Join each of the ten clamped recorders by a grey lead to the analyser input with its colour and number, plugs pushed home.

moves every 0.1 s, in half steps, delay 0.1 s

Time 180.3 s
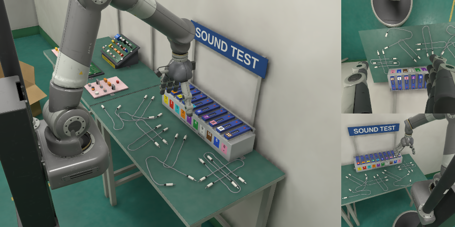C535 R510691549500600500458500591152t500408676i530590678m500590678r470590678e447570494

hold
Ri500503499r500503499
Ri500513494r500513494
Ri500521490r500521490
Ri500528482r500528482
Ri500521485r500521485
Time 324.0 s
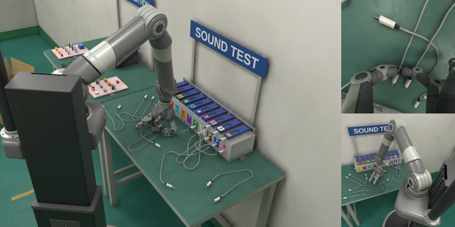C535 R492780609492600503408492538006t500489658i530624657m500518659r470625657e483621570

Rt500503500
Rt500503500
Rt500503500
Rt500503500
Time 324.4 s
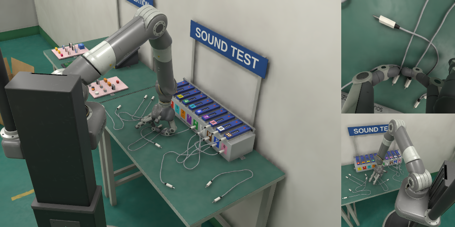C535 R492780609492600503408492538003t500491658i530624657m500518659r470625657e483621570

Rt500503500
Rt500499500
Rt500500499i500498502m500497499r500498501
Rt500501498i500495504m500495498r500494505
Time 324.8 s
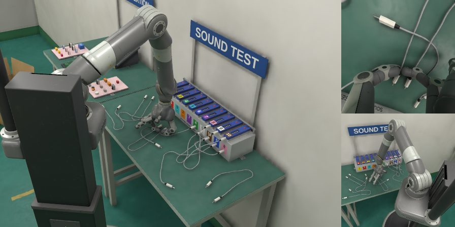C535 R492780609492600503408492538003t500492658i530624657m500518659r470624657e483621570

R500500503i500493506r500492507
R500498503i500492506r500492506
R501494501i500492506r500492506
R501490501t500501500i500492506m500499500r500493505
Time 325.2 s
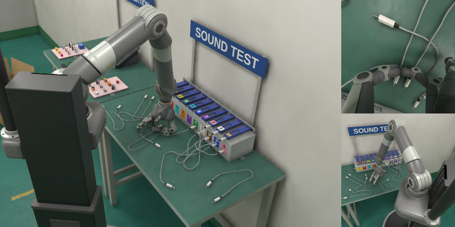C535 R492779610492600503408492538000t500492656i530616664m500514658r470615665e483620570

R500484500i500494504r500492505
R499478499i500495504m500501501r500494504
R499472499t500501501i500513490m500499502r500513489
R500468500t500502501m500497501
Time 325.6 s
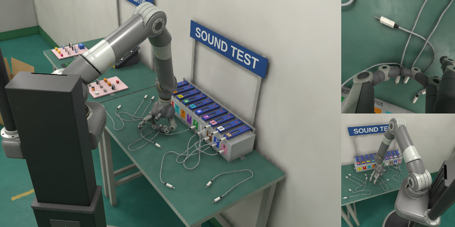C535 R492775610493600503408492538000t500493657i530612667m500515659r470610668e482616568

R500472500m500496501
R500478500t500502500m500495500
R500488500t500501499i500501499m500498499r500502499
R500496500t500503498i500495504m500495497r500498502
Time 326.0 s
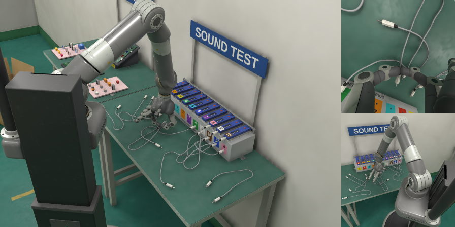C535 R492770610493600503408492538000t500493659i530624657m500513661r470624657e480613566

Ri500493506r500495505
Ri500492506r500493506
R500496500500502500500i500492506r500492506
R503476500500504500500i500492506r500492506
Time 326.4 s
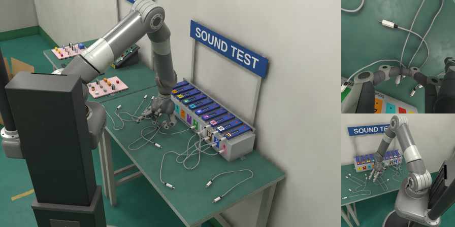C535 R492770610492600503408492539000t500493658i530616664m500513661r470618662e480613566

R508460500500510497500i500492505m500494497r500492506
R528468501497532491500i500492505r500492505
R548486505492554486500i500492505r500492505
R559500508488566484500i500494504r500492505e451506562
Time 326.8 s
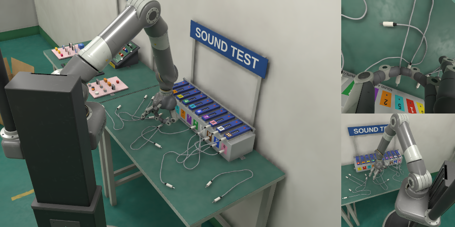C535 R499763610499600502420498560000t500493658i530607670m500513661r470608669e475608568

R561508509486564485500i500494504r500492504e457522565
R552528512490542490500r500494504
R542548516495520494500r500496502
R533542518i500498501
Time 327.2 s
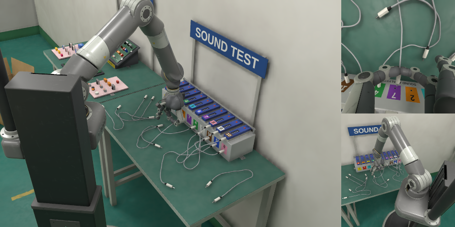C535 R510769612505600493445509583000t500493658i530601673m500513661r470601673e471616580

R528520518
R517504509
R504500502
hold
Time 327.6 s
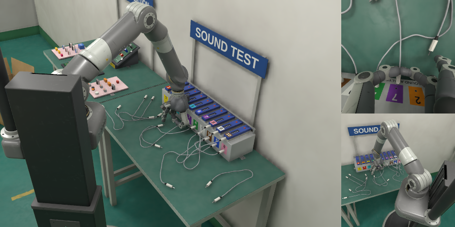C535 R514772615506600493445509583000t500493658i530600674m500513661r470600674e473620581

hold
hold
R503498500
R507496502
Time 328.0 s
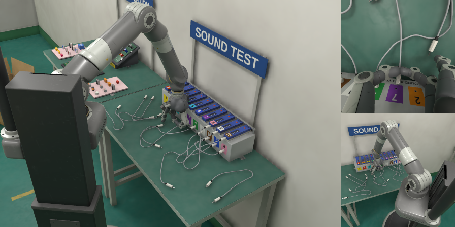C535 R514772615506600493445509583000t500493658i530600674m500513661r470600674e473620581

R508498503
R506502503
R506504503
R507502504
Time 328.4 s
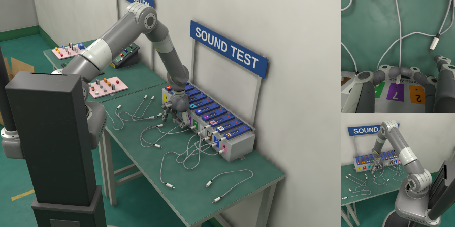C535 R516772615506600493445509583000t500493658i530600674m500513661r470600674e473621581

R511500506500498500500
R517500509500496500500
hold
Rt500504497
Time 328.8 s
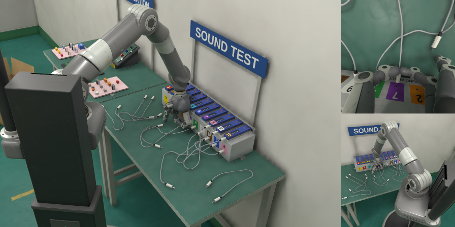C535 R517773616505600493443509582000t500492659i530600674m500513661r470600674e474622581

R507496504
hold
hold
R500498500
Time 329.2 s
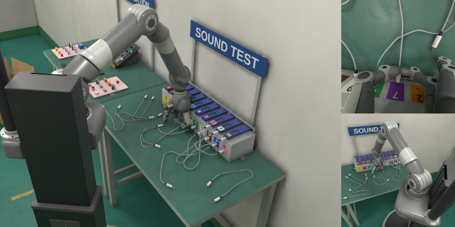C535 R517773616506600493443509582000t500492659i530600674m500513661r470600674e474622580

R492498497
R486500494500502500500
R486500491500504500500t500503498i500502499m500496498r500502499
R492500494i500505497r500505497
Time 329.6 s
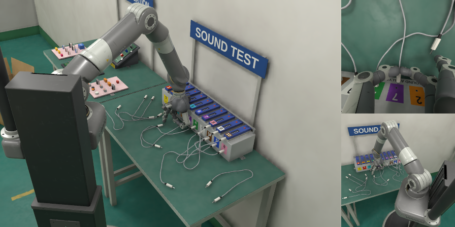C535 R515772615506600493444509583000t500492659i530600674m500513661r470600674e473621581

Ri500507496r500507496
Ri500507496r500507496
Ri500506497r500506497
hold
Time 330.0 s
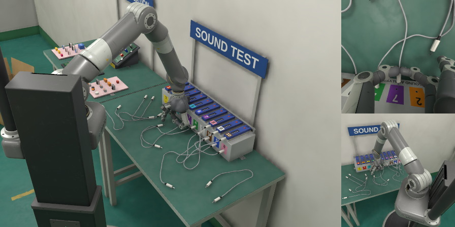C535 R515773615506600493445509583000t500492659i530608670m500513661r470608669e473621581

hold
R507498502
R514496503i500501499
R514498503
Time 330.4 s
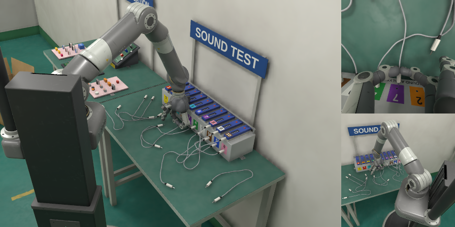C535 R516772615506600493445509583000t500492659i530610669m500513661r470610668e474621580

R510500505
R506502503
R506504503
R508502503500498500500
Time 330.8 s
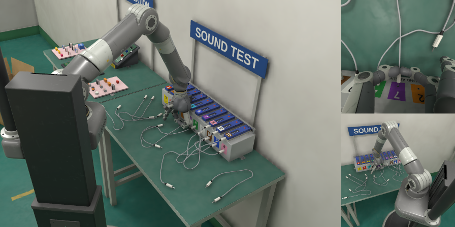C535 R518773616506600493444509583000t500492659i530611668m500513661r470610668e475622580

R508502503500496500500
hold
hold
hold
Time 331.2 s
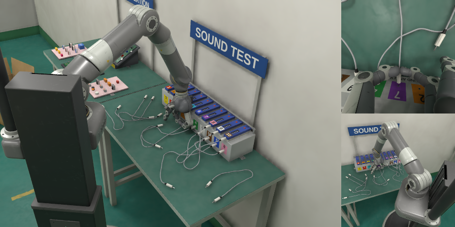C535 R519773616506600493443509582000t500492659i530611668m500513661r470610668e475623580

R501492504501498499500i500498501m500495497r500499501
R501486504503496497500t500504498i500496502m500494497r500497502
R503486506504494496500t500504497i500494503r500496502
R505488506503492494500i500494504
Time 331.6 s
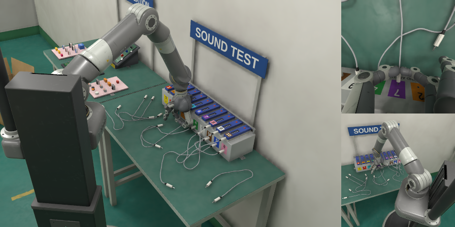C535 R519771616508600495441509580000t500492659i530607670m500513661r470607670e474621580

R507490507503492494500i500495503r500496502
R507494507503494497500i500496503r500495503
R510496507503494497500
R512496510501496499500
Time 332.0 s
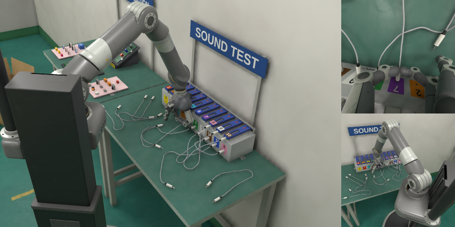C535 R519770617510599497437509577000t500492659i530602673m500513660r470602673e474620579

R515496513
R516494515
R514496512
R514496512
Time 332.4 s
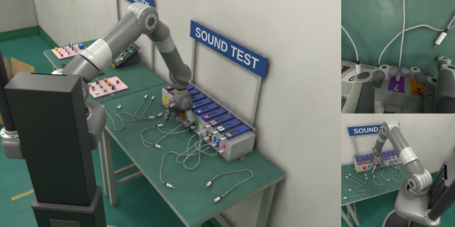C535 R520770617510599496437509577000t500492659i530601674m500513660r470601674e475621579

hold
hold
R505496506
R497496500
R494496500
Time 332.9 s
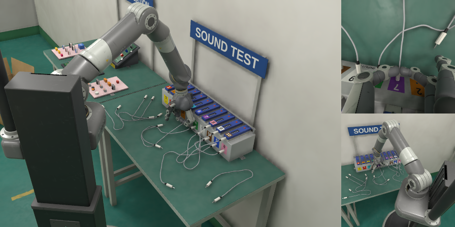C535 R520770617510599497437509577000t500492659i530601674m500513660r470601674e474620579

R494498500
hold
hold
hold
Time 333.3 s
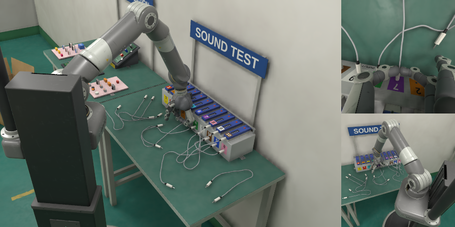C535 R520770617510599497437509577000t500492660i530601674m500513660r470601674e474619579

Rt500504497i500502498m500496498r500501499
Rt500497498i500511493m500500499r500511493
Rt500490498i500520486m500504499r500519487
Rt500488499i500519487m500506500r500522485
Rt500489499i500514489
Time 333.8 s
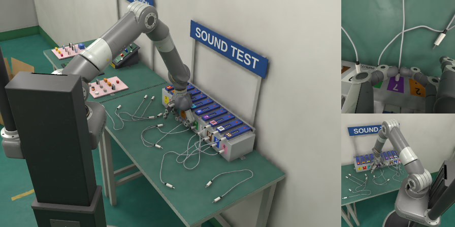C535 R520770617510599497437509577007t500485658i530618663m500515659r470617663e474619579

Rt500494500i500507494
hold
hold
hold
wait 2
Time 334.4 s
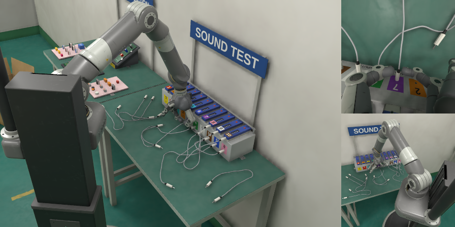C535 R520770617510599497437509577016t500479658i530624657m500518660r470624657e474619579

R500498500
R494488497
R485470490
R462462486501504501500
R431470488501512504500
